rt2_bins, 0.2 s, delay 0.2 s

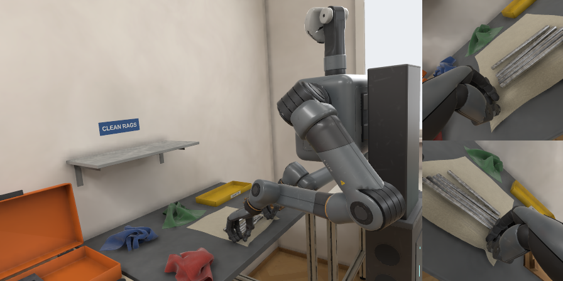R 337 -39 16, 2 -1 -100, 100 8 2, 0, tips 18 45 120, 24 57 124, 6 56 123, -13 54 121. L 323 172 16, 3 0 -100, -100 -8 -3, 6, tips 17 -38 122, 25 -60 124, 6 -60 124, -14 -61 121. Base. Camera -297 927 502, 69 -71 -13, -72 -69 -8

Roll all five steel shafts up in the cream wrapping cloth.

0 128 128 128 128 128 128 255 128 126 129 128 129 129 128 129 129 128 128 128 128 128 128 128 128 128 205 127 129 128 128 127 129 128 128 128 128 128 128 128 128 128
